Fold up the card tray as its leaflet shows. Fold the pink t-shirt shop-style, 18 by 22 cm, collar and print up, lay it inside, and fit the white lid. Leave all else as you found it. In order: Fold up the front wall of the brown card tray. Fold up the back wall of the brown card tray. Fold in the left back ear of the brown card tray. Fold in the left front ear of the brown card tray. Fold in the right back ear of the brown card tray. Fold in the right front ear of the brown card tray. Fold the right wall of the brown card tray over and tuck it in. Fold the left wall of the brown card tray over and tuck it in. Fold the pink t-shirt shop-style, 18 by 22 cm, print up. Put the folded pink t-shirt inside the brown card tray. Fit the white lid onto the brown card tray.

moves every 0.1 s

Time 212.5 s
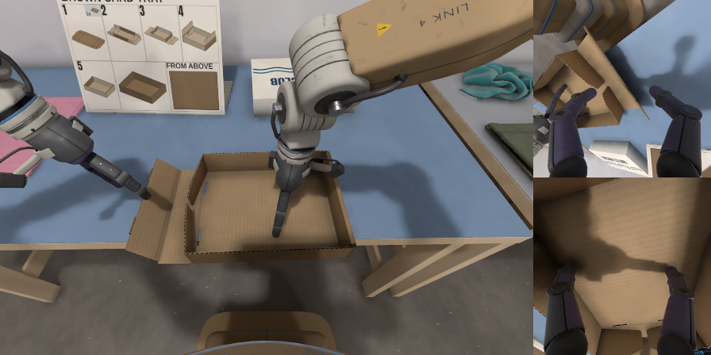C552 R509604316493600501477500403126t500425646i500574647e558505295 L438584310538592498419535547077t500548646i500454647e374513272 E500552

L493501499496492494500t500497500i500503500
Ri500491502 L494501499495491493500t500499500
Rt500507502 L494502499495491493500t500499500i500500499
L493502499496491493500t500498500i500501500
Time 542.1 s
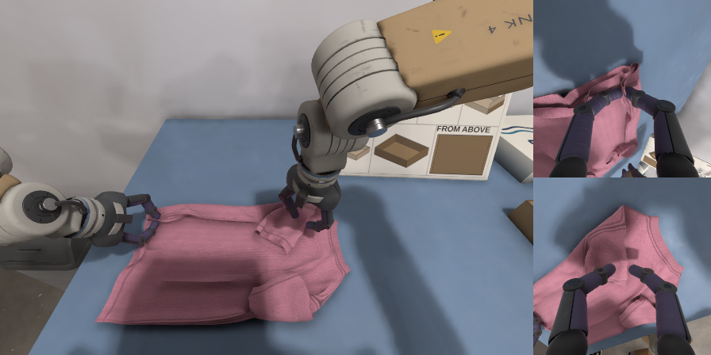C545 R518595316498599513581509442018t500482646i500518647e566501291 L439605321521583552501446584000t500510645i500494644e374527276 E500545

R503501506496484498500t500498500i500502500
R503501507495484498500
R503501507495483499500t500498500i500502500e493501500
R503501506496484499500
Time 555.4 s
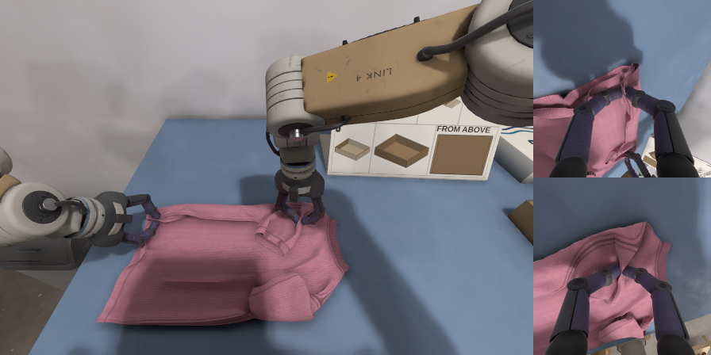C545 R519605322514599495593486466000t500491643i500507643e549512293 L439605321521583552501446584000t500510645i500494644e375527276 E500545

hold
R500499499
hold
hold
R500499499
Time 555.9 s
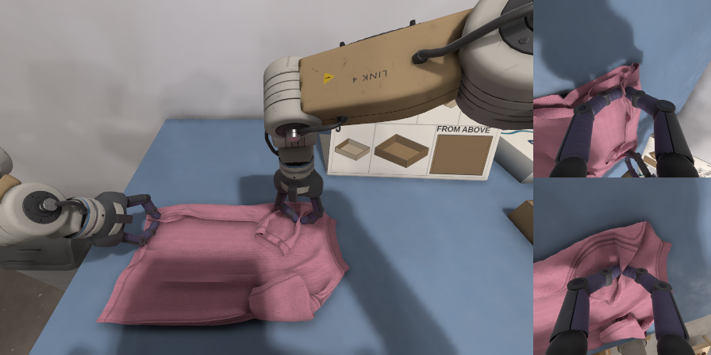C545 R518605322514599495593486466000t500491643i500507643e549512293 L439605321521583552501446584000t500510645i500494644e375528276 E500545

hold
hold
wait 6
R501497497500501501500
R502495496 L501498498
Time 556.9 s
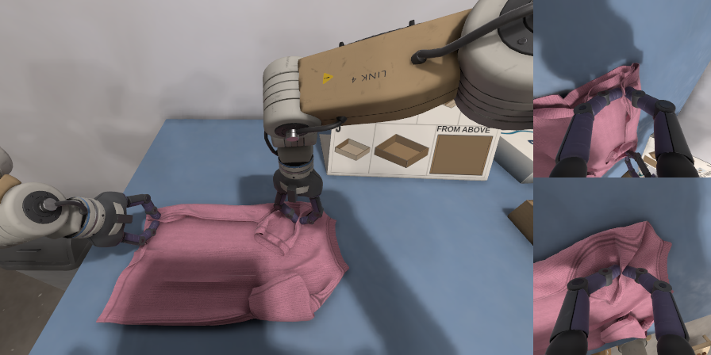C545 R518605322513599495593486465000t500491643i500507643e549512293 L439605321521583552501446584000t500510645i500494644e375528276 E500545

R503493494500500502500
R503492493501500503500 L500498498501500500500
R502492492 L500498498
R503494492500500502500 L500498497
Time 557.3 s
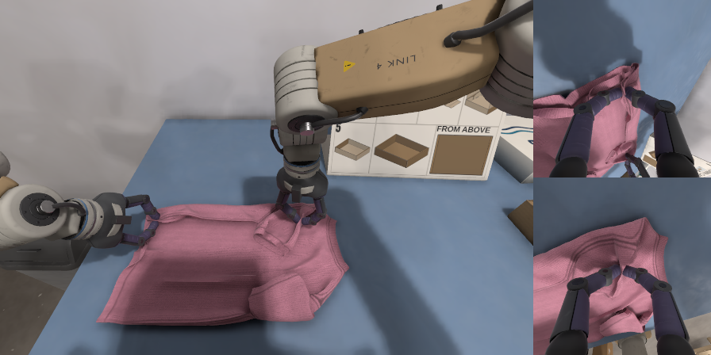C545 R518602320510599496593489465000t500491643i500507643e553510293 L439605320521582553501446584000t500510645i500494644e374528275 E500545

R503496491500500503500 L500499496
R504498491 L500499496
R503500491500500502500 L501500496
R503501492501500502500 L501500497
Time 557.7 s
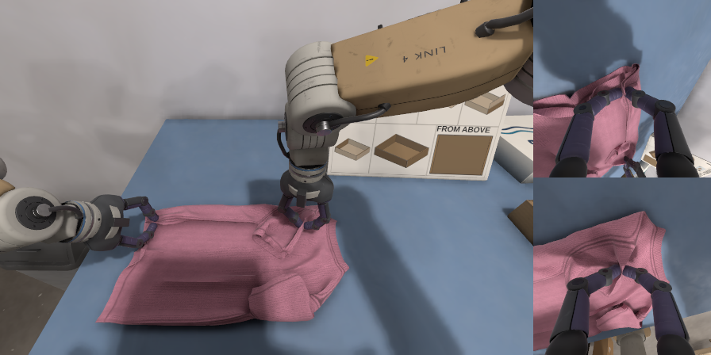C545 R519602316507600497593492465000t500491643i500507643e558508294 L438605319521582553501446584000t500510645i500494644e374528275 E500545

R503503492501500503500 L501501497
R502504493 L501501497
R501503495500500502500 L501501497
R501502496
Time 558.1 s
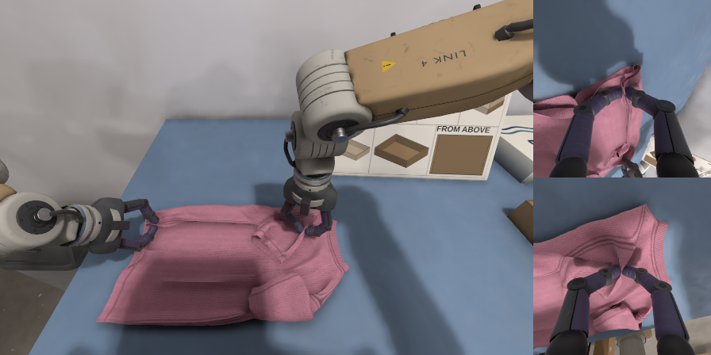C545 R520604314504600498594496465000t500491643i500506643e562509294 L438606319521582553501446584000t500510645i500494644e373529275 E500545

hold
L501499499
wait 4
R501499499
hold
R501499499501500500500
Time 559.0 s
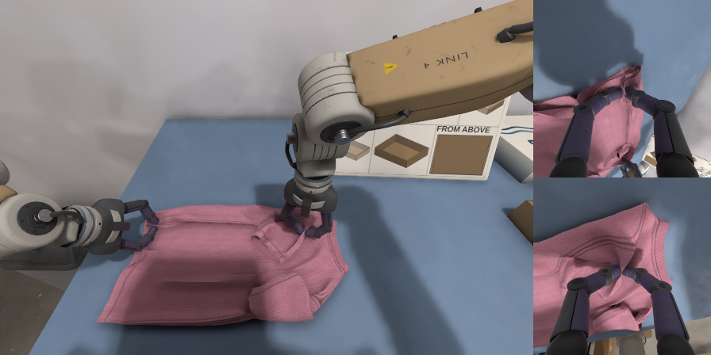C545 R520604314503600498594496465000t500491643i500506643e562509295 L438606319521582553501446584000t500510645i500494644e373529275 E500545

hold
hold
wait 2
Rt500523487i500468479 L501498499499500500500t500487494i500515493
R501500499t500520489i500472483 L501498499498500500500t500493497i500508497
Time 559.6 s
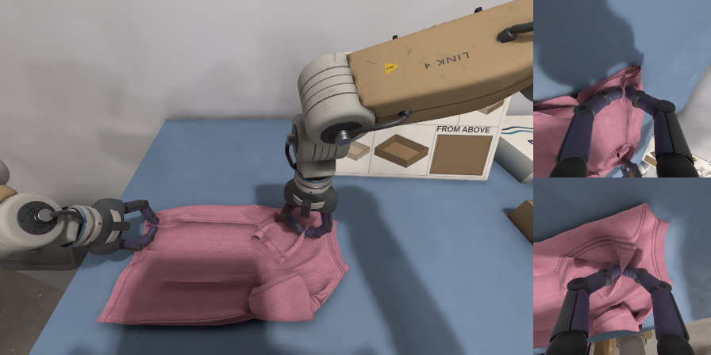C545 R520604314504600498594496465000t500491643i500506643e563509295 L438606319521582552501446584000t500510645i500494644e373529275 E500545

Rt500514493i500479489 L501498499498500500500t500501500i500497501
R500500499t500503499i500495499 L501498499497500500500t500506501i500491503
R500500499500500499500t500495502i500508503 L501498500496500500500t500507501i500490503
R501501499t500492503i500511504 L501498500495500500500i500489502
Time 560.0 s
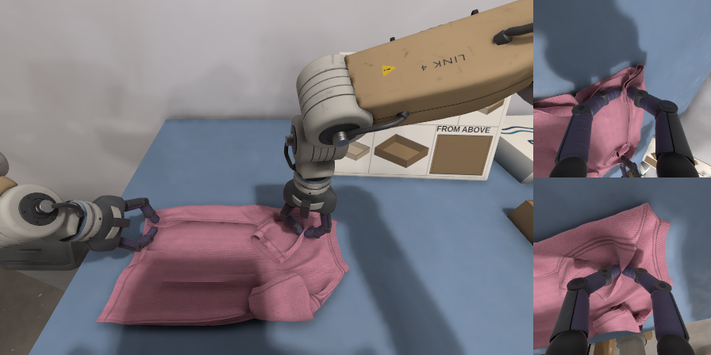C545 R519605314504600498594496465001t500489644i500507644e562510295 L438606319521585549501450587008t500515646i500490645e374528275 E500545

R502500499500500499500t500492502i500512503 L501498499494500501500i500489502
R503499498i500506501 L501497498493500501500t500501500i500488502
R503498498500500499500t500498500i500502500 L501497497491500500500i500489503
R503497498500500498500t500499500 L501497497490500500500t500501500i500490502
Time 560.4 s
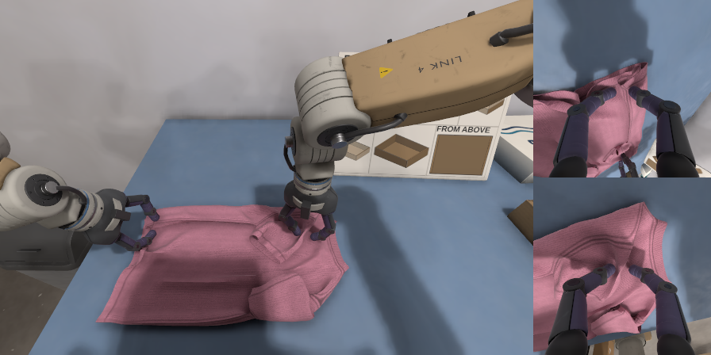C545 R520605314506600498593494465019t500482646i500518647e561510295 L438605318521589539501460591018t500518646i500483646e375525276 E500545

R504497498 L500496497490500500500
R505498497500500499500 L500496496490500500500
R506498497500500499500 L501497495490500501500
R507498496499500499500 L501498495491500501500t500497499i500504499
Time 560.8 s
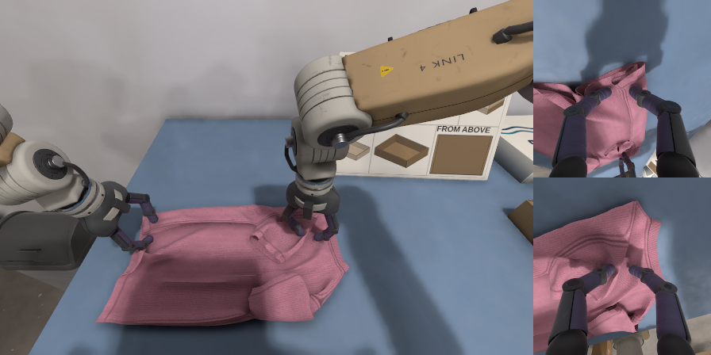C545 R522604313508600498593492465020t500481646i500518647e562509294 L438604316521594525501474597025t500518646i500476647e377523277 E500545

R508499496499500499500 L501498495491500500500t500493498i500512497
R508499496 L501497494491500500500t500489496i500518494
R508498496500500499500 L501497494491500500500t500490496i500516494
R509498496 L501498494491500500500t500507502i500495502
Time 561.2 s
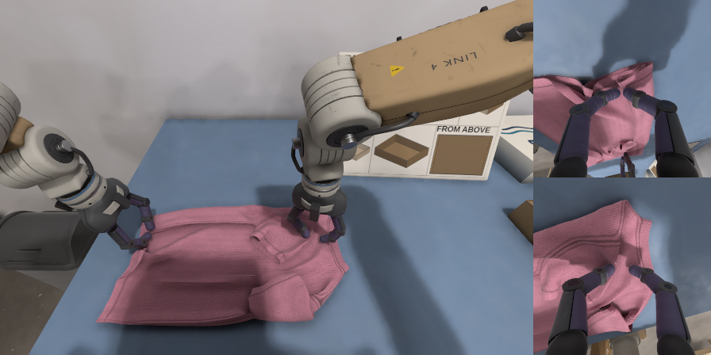C545 R525604312509600497593490465020t500481646i500518647e563508294 L438604314521597512501487599000t500508643i500492642e379522279 E500545

R509498496 L501498493492500500500
R508498496 L501498493494500500500
R508498495 L501498492494500501500
R508498495 L500498492493500501500
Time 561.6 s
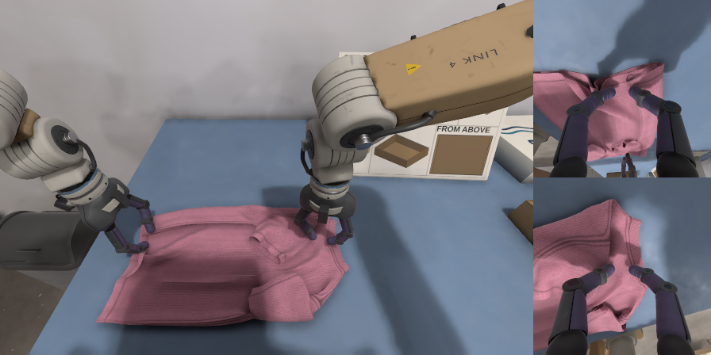C545 R528604310509600497593490465020t500481646i500518647e567508294 L438604311521598502501498600019t500518646i500482646e381521280 E500545

R507496495500501500500 L500496492494500500500
R505492494500503500500i500501500 L500493491495500500500t500501500i500499500e502494500
R501486492501505501500 L498487488
R498480490501507502500 L497482485t500502500i500499500
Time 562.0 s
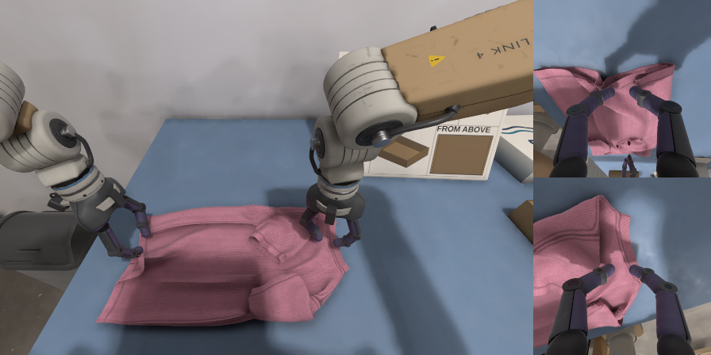C545 R530601308509600497592491461020t500481646i500518647e570505293 L438601307521598495501505600020t500519646i500482646e381519279 E500545

R497476489501508502500 L497479484i500499500
R497477489501508502500 L497480485i500499500
R498482491500507502500 L498484488
R499487493500505502500 L499488491e499491494
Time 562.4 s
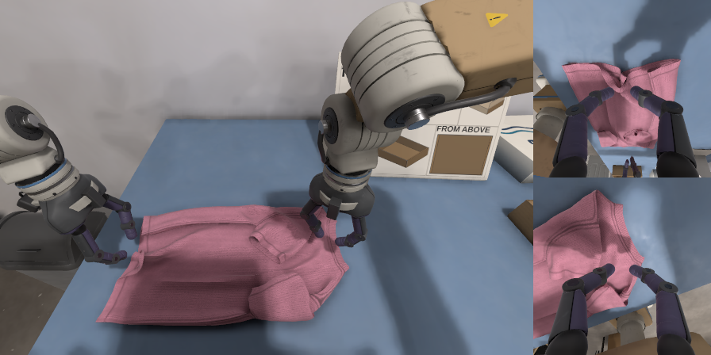C545 R528592304505600498587495451020t500481646i500519647e573501290 L436593301521598495501505600023t500520646i500481646e377516275 E500545

R500493496 L500493495e501492497
hold
R501499499
hold
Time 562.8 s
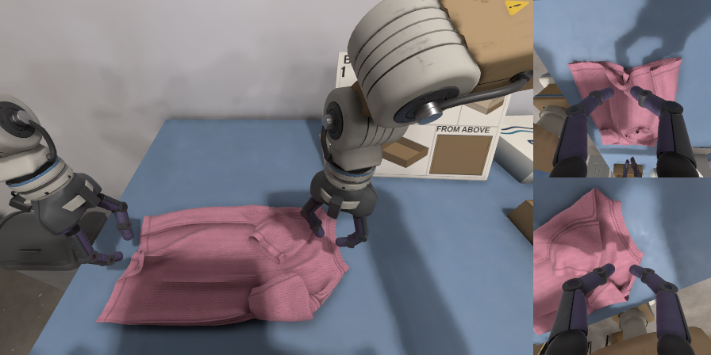C545 R528590303504600498586495449020t500481646i500519647e574500290 L436592300521598495501505600023t500520646i500480646e377514274 E500545

hold
L501498499 B498500500
B489500500
B475500500
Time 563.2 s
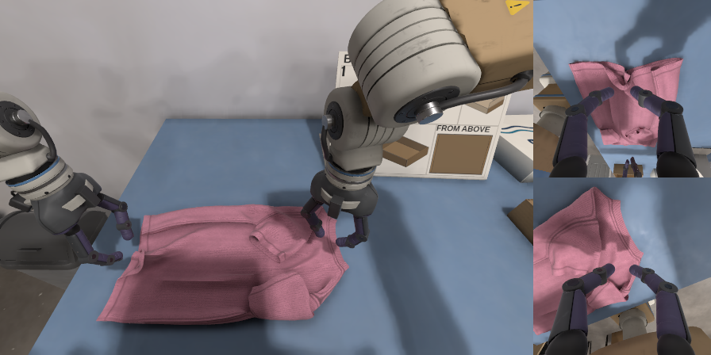C545 R528591303504600498586495449020t500481646i500519647e574500289 L436592300521598494501506600023t500520646i500480646e377514272 E500545

B466500500
B467500500
B476500500
hold
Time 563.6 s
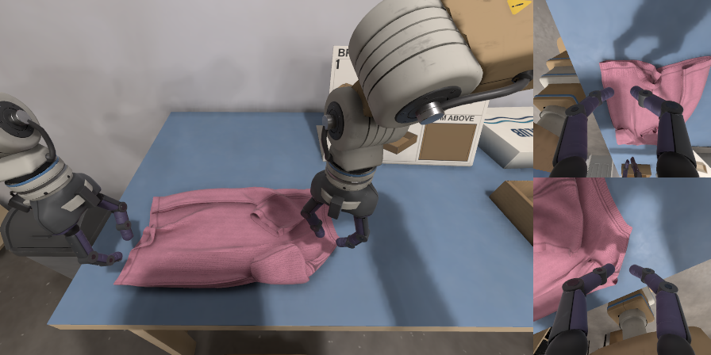C545 R528590304504600499586496449020t500481646i500519647e574500292 L436592301521598495501504600023t500520646i500480646e377514276 E500545

hold
hold
hold
hold
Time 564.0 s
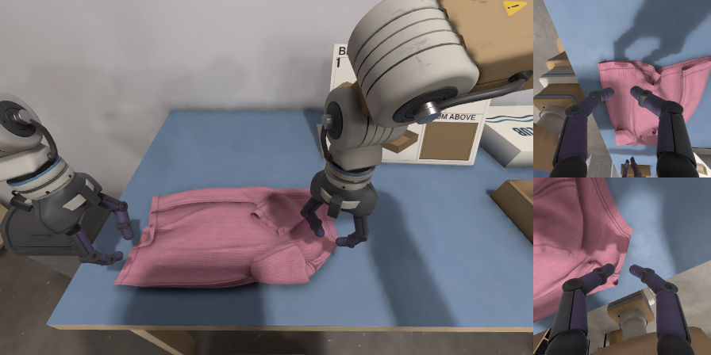C545 R528590303504600498586495449020t500481646i500519647e574500289 L436592300521598495501505600023t500520646i500480646e377514273 E500545

hold
hold
R499500499500497500500t500499500i500501500 L501500506
R496500499500493500500 L501501513501499500500t500499500i500501500
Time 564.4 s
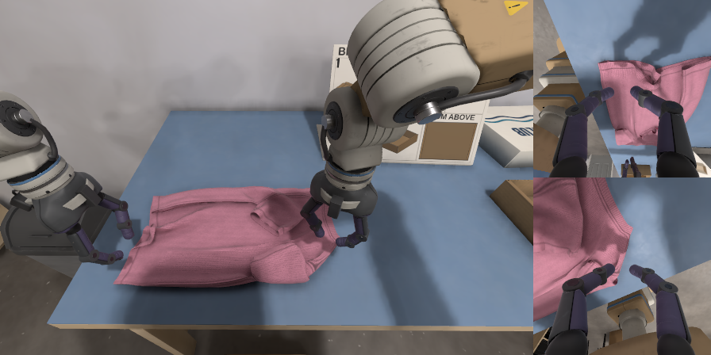C545 R528590303504600498587495451021t500481646i500519647e574500290 L436592301521598495501505600023t500520646i500480646e378514274 E500545

R494500499500488499500 L501502521502498500500t500496499i500506499
R492501499500485499500t500499500 L501503527502498500500t500497500i500502500
R491501499500484500500 L501503529502498500500t500495499i500507498
R491501500500484500500i500501500 L502503530502498500500t500501500i500499500
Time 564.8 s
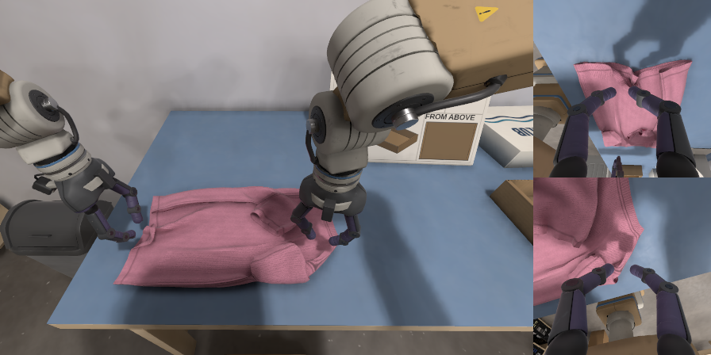C545 R524591303506600499595494469023t500480646i500519647e569500290 L436594313521598497498503600015t500517646i500484646e382515279 E500545

R491501500500484499500 L502503530502498501500t500497499i500505499
R491502499500484499500t500499500 L502504530502498501500t500501500i500498501
R491502499500484499500 L501506529502497500500t500496499i500505499
R491501499500484499500 L501508528503497500500t500491497i500512495
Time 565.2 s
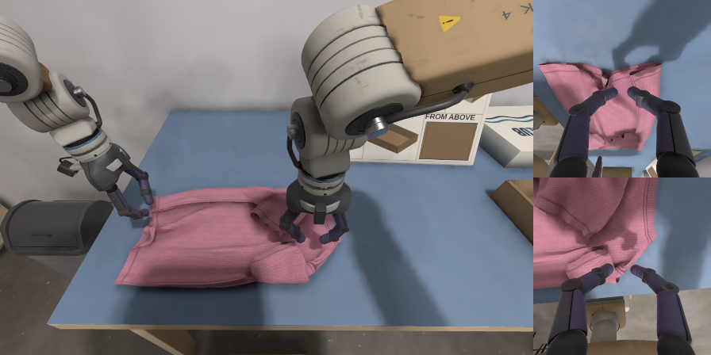C545 R520592304508600500599492493024t500479646i500520647e563499289 L436597326521598499494502600012t500515645i500486646e388516285 E500545

R490501500499484500500 L502512524502497500500t500487495i500518492
R491501500499484500500 L502516520501497500500t500503502i500495502
R494501499500487500500 L502516513t500507503e511507509
R496500499501491500500 L501512505
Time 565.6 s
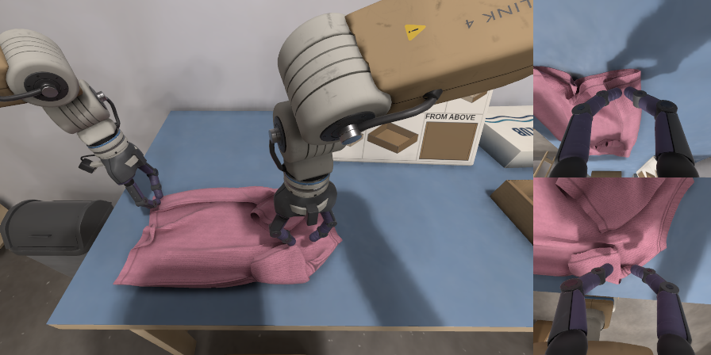C545 R516593304508600501598492516025t500479646i500520647e558499288 L437604335521598501491501600006t500513645i500490645e394520290 E500545

R498499499 L501505500
R500499499500499500500 Li500498501
hold
L501499499
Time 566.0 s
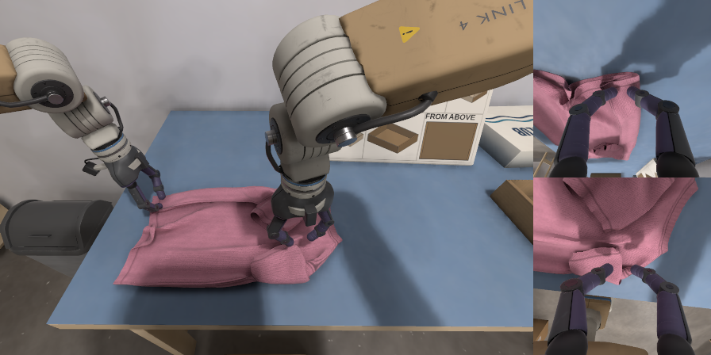C545 R515593304508600502598491520025t500479646i500520647e557499288 L437605336521598502491500600013t500515646i500485646e394520290 E500545

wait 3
L501499498
L501500499
L501500501500502500500
L501499503500504501500
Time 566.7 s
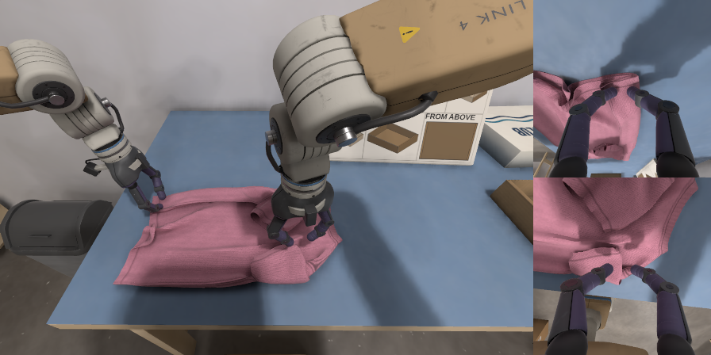C545 R515593304508600502598491520025t500479646i500520647e557499288 L437606336521598501492500600013t500515646i500485646e394520290 E500545

L502499505500505501500
L502499505500505500500
L502499505501505500500
L501499505501505500500
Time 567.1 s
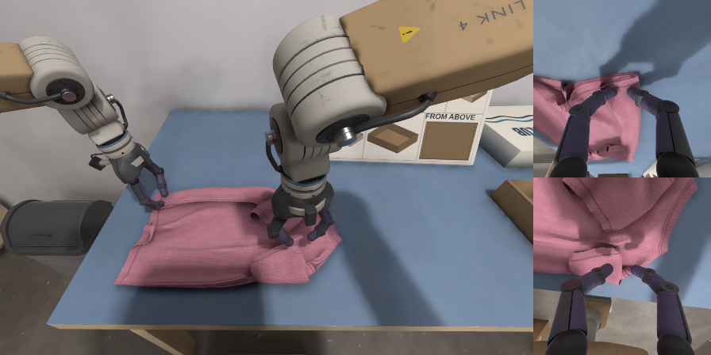C545 R515593304508600502598491520025t500479646i500520647e557499288 L437606339521598500500500600013t500515646i500485646e398520292 E500545

L501499505500505500500
L502499504500505500500i500499500
L502499504501505500500
L502499504500504500500
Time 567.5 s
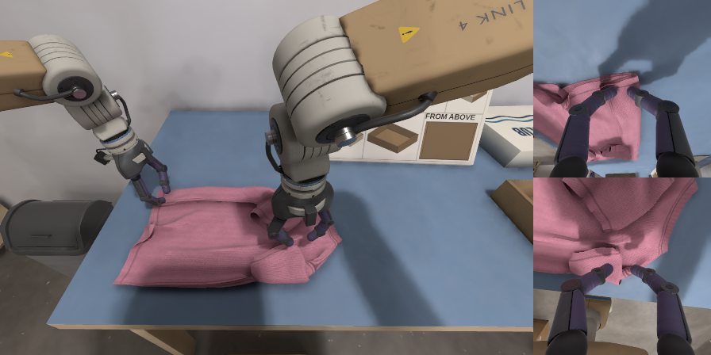C545 R515593304508600502598491520025t500479646i500520647e557499288 L437606341521598498508500600014t500515646i500485646e401520293 E500545

L501499503500502501500
hold
Li500500501
hold
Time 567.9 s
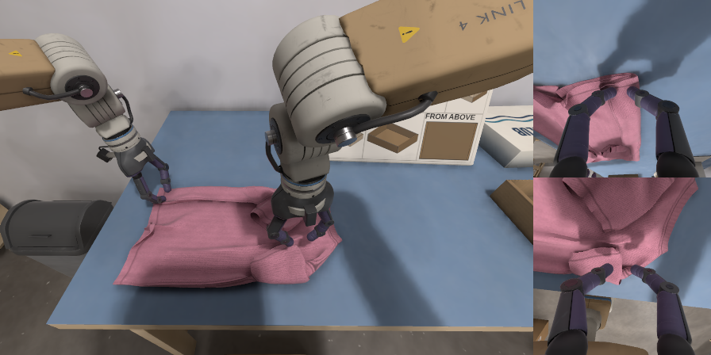C545 R515593304508600502598491520025t500479646i500520647e557499288 L437606342520598498509500600014t500515646i500485647e403520294 E500545

L501498498
R501501499 L501496497t500501500
R501503498 L500493495i500499500
R501505498 L500488493
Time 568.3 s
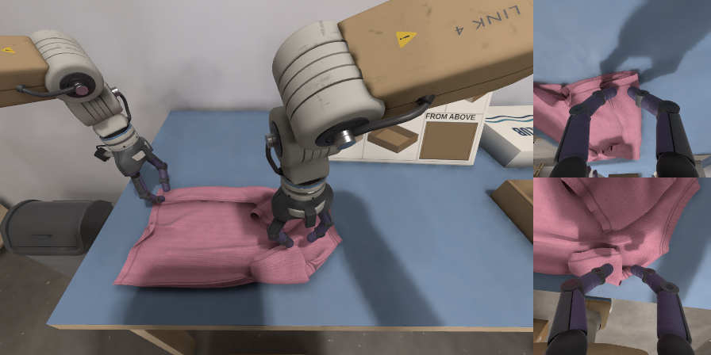C545 R515595304508600502598491520025t500479646i500520647e557500288 L437604341520598498509500600015t500516646i500484647e402519293 E500545

R500507498 L500485491500499499500t500501501
R500508498 L499484490500498499500
R501508498 L499484489500498500500t500502500i500499500
R501508499 L499486488
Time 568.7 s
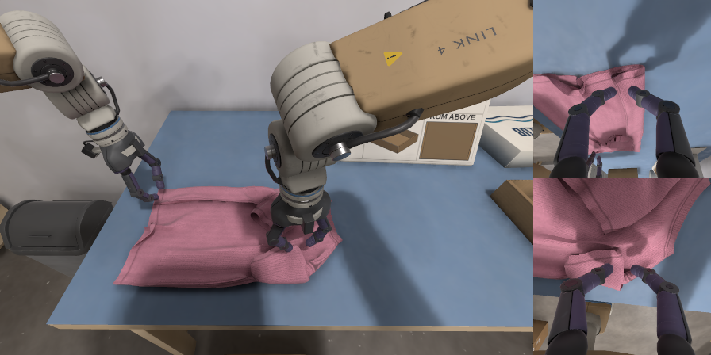C545 R515598304508600501598491520025t500479646i500520647e557502290 L437598337521598499507500600017t500517646i500484647e398516290 E500545

R501507499 L500488484500499500500t500502500i500498500
R501507499 L499492477500498499500t500501500
R501507498 L499495471500498499500t500502500i500498500
R500506498 L499496469500498499500t500501500
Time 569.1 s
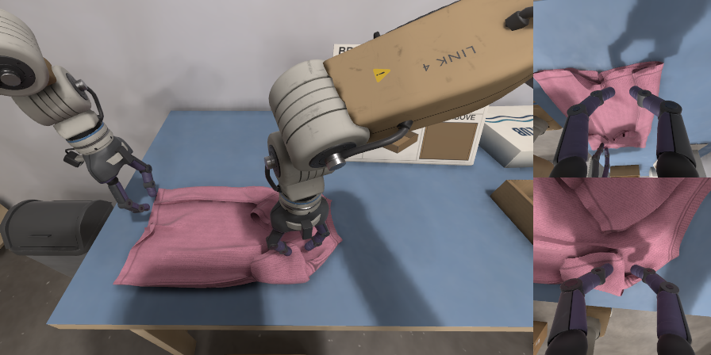C545 R515602303509600501598491520025t500479646i500520647e556504291 L436595327522598500504499600021t500519646i500482647e390515285 E500545

R501506499 L499496469499498499500t500502500i500498500
R501506499 L500497468499498499500t500501500
R500505499t500501500i500499500 L500498468499498500500
R500502499t500504499i500494498 L499499470499499500500e486500487
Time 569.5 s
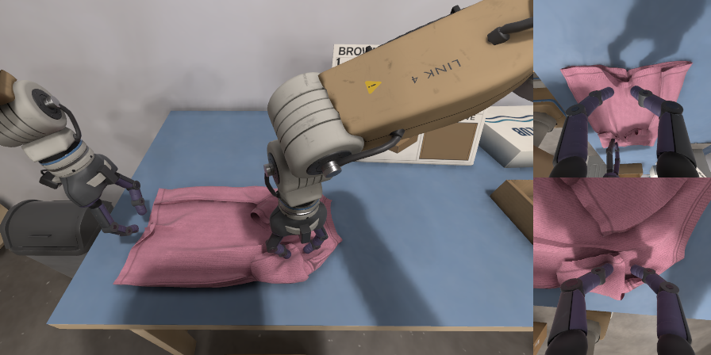C545 R515605304509600501598491520023t500479646i500520647e555506292 L435595314522597501501499600024t500521646i500480647e381516278 E500545

R499500499501500499500t500503500i500498500 L499500470499500499500e487501487
Rt500505499i500493498 L500501470e486503487
R499499498t500502501i500499501 L500502470
R499499499500500499500t500504499i500493498 L500502471499500499500
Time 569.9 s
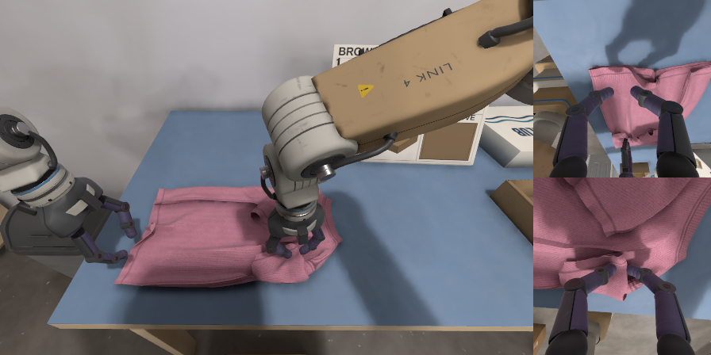C545 R514605303510600502598490520014t500484646i500515646e554507292 L435596302523597501501499600024t500521646i500480647e375517272 E500545

R499499499t500509496i500487495 L500502472
Rt500514494i500480491 L501503479
R500499498t500513495i500482492 L501503487
R499499499500500499500 L501504492
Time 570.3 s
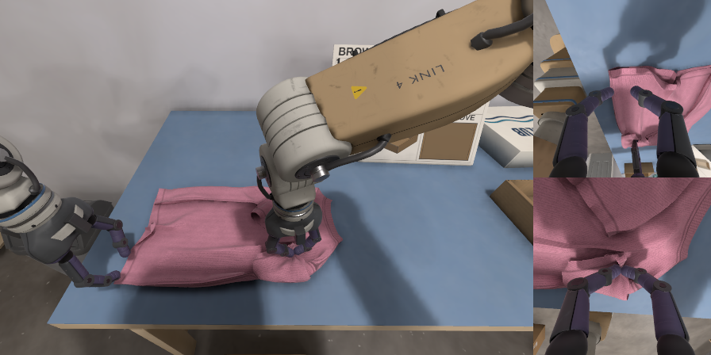C545 R513605303511599502597489520000t500491643i500506643e552507292 L434598294524597500501499600024t500521646i500480647e372519269 E500545

R499499499t500512495i500483492 L501505493
R499499499t500513494 L501505494
R499499498501500500500t500514494i500482491 L501505494
L501505495
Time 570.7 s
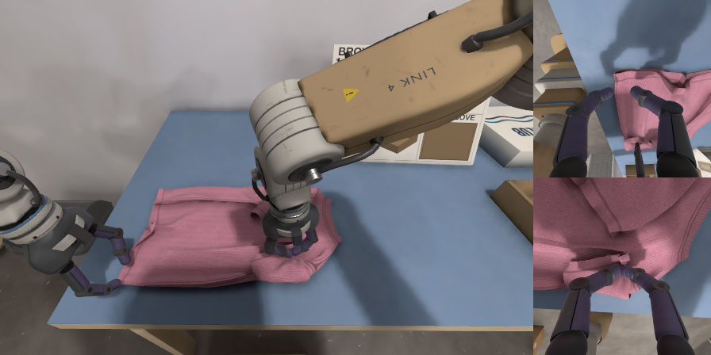C545 R512605303512599503597488520000t500492644i500504643e551507291 L435601292524597500501500600024t500521646i500480647e371520269 E500545

R500499499500500499500t500514493i500482490 L501505497
R500499499i500482491 L501505498
R500499499t500517491i500479488 L501505499
R500499498t500526484i500468477 L501505499
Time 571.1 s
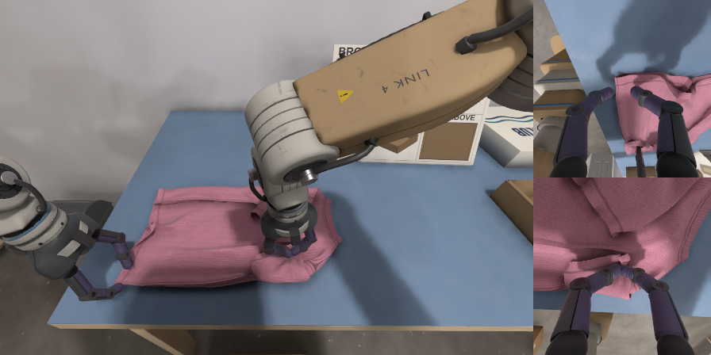C545 R512605303513599502597487520000t500492644i500503643e550507291 L435604291524597500501500600024t500521646i500480647e371522269 E500545

R499499498t500527483i500466475 L501505499
Rt500526483i500466475 L501503499
L501502499
hold
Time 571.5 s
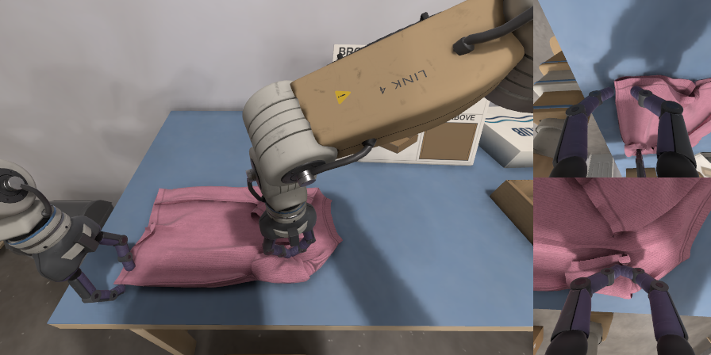C545 R512605303513599502597487520000t500493644i500503643e549507291 L435605291524597500501500600024t500521646i500480647e371523270 E500545

L501499499
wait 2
L501499499
L501500499
L501501499
hold
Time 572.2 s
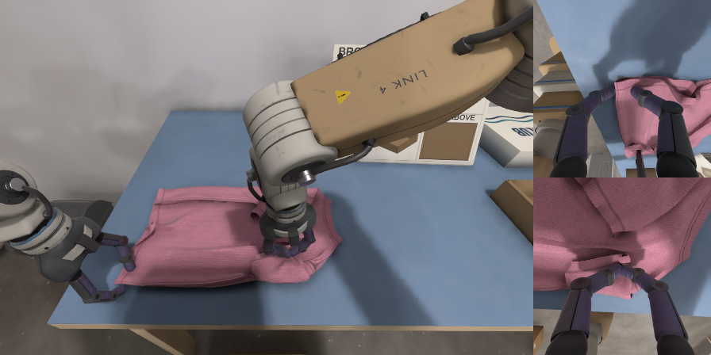C545 R512605303512599502597487520000t500493644i500503643e549507291 L435606291524597500501500600024t500521646i500480647e371524270 E500545

L502500499
L502501499
hold
L501501499
Lt500497499i500504499
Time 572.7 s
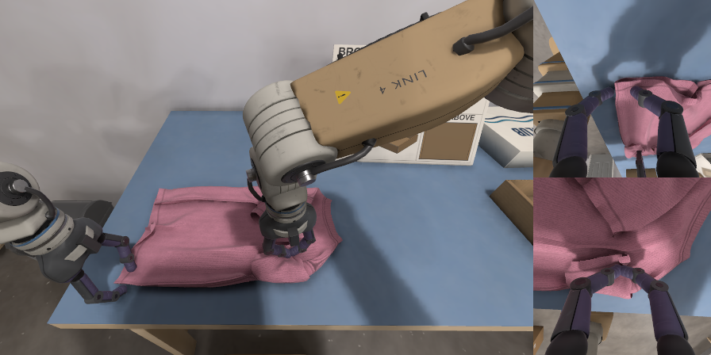C545 R512605303512599502597487520000t500493644i500503643e549507291 L435607292524597500501500600023t500520646i500480646e371524271 E500545

L501501500t500494498i500509497
Lt500487495i500520492
L501500500t500482493i500526488
L501499500t500484493i500523489
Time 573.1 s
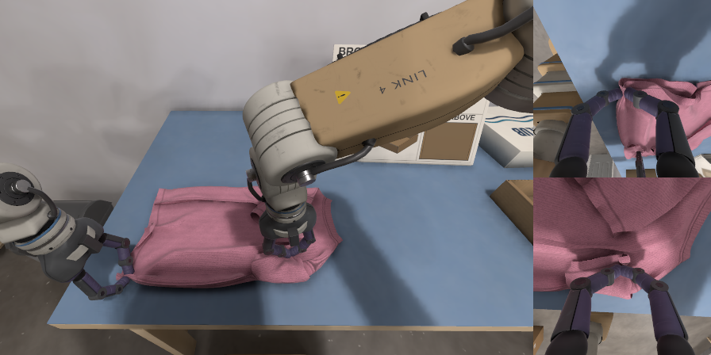C545 R512605303512599502597487520000t500493644i500503643e549507291 L435607292524597500501500600000t500510643i500494642e372524271 E500545

L501499501t500492498i500510497
L501500501t500497499i500505499
L501501501t500496499i500505499
L501501501t500492497i500511496
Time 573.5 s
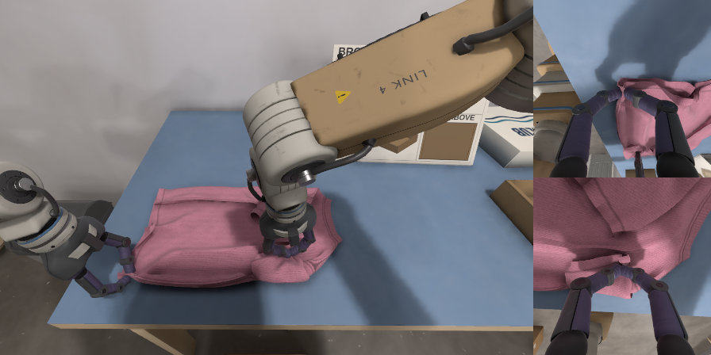C545 R512605303512599502597487520000t500493644i500503643e549507291 L435607293524597500501500600000t500510643i500493643e372524271 E500545

Lt500490496i500515493
L501500501t500484492i500524487
L501501501t500480489i500529482
L501501501t500476486i500533478
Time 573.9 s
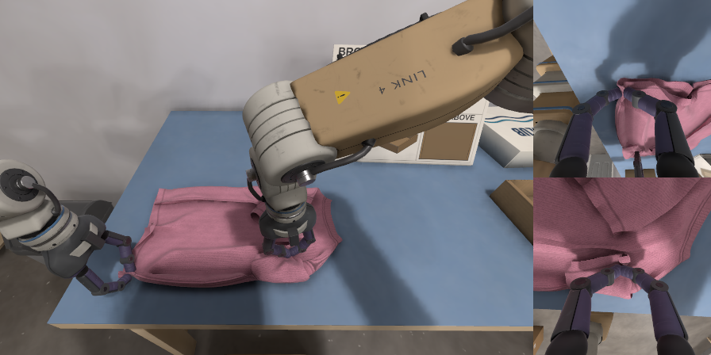C545 R512605303512599502597487520000t500493644i500503643e549507291 L435607294524597500501500600000t500509643i500493643e372524271 E500545

L501500501t500475485i500535476
hold
L501501500
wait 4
L501500499
hold
hold
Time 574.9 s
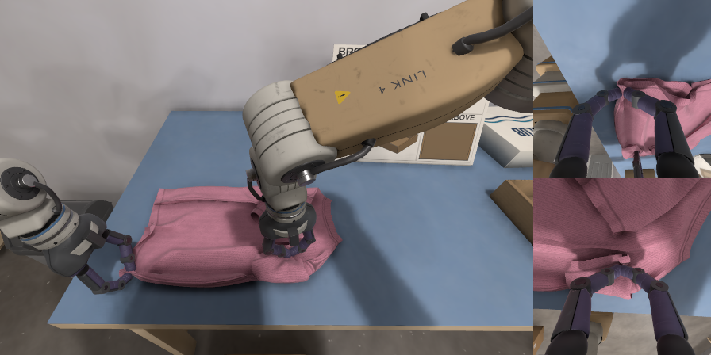C545 R512605303512599502597487520000t500493644i500503643e549507291 L435607294524597500501500600000t500509643i500493643e372524272 E500545

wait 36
R501497500
R502494501500500501500 L501499500
R503491502 L500497501
R503489502500500501500 L500496501
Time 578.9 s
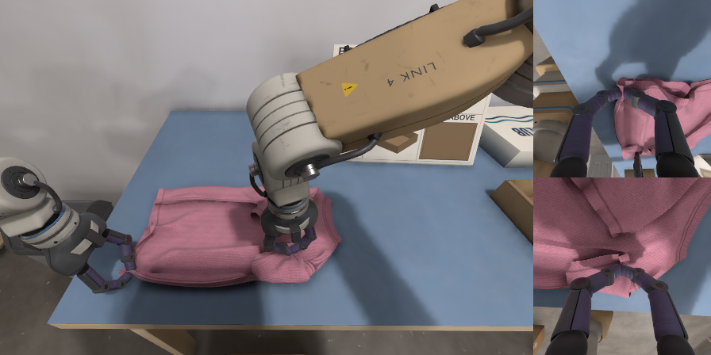C545 R512603304512599502597488520000t500493644i500503643e551506291 L435607294524597500501500600000t500509643i500493643e372524272 E500545

R503488503500500502500 L501495501t500477487i500533479
R503488503 L501494501t500483491i500526485
R504489506 L501493503499500500500t500488494i500518491
R504490509 L501493505498500500500t500490496i500515493
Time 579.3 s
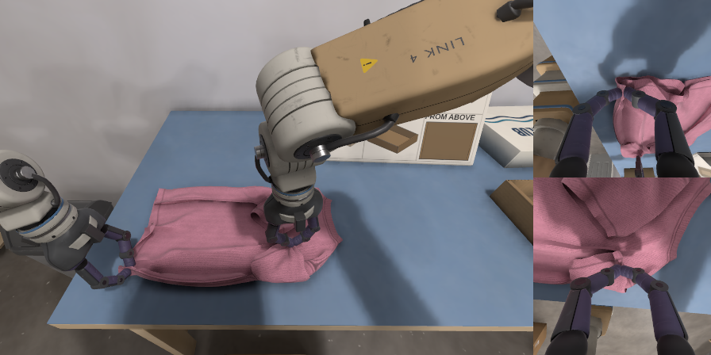C545 R513599306510599502597490520000t500493644i500503643e553503290 L435605295524597499501501600000t500509644i500493643e372523272 E500545

R504491510 L501493506497500500500
R504492509 L501493505497500500500
R504493507 L501494504498500500500
R503494505 L501495503499500500500t500489495
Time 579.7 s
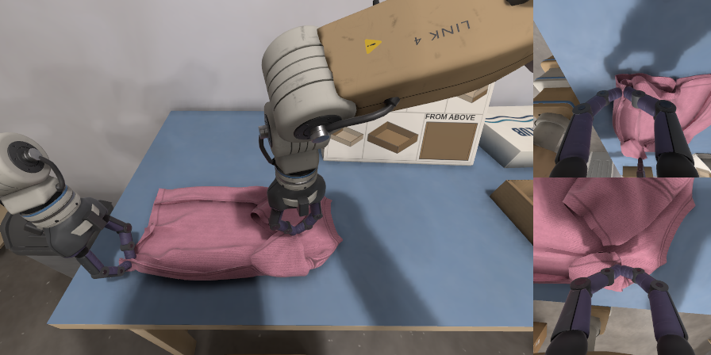C545 R514595310510599502597490520000t500493644i500503643e554502289 L435603298524597495501505600000t500509644i500493644e374522273 E500545

hold
R501498500
hold
hold
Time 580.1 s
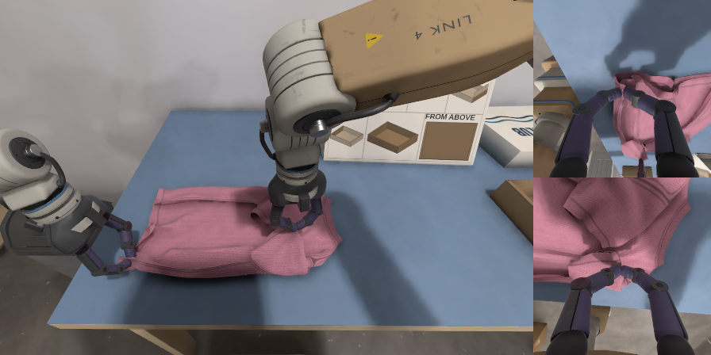C545 R515595311510599502597490520000t500493644i500503643e554502289 L435602298525597495501505600000t500509644i500493644e374521273 E500545

hold
hold
R502497501 L501497502498500500500
R502495505 L501496505497500500500
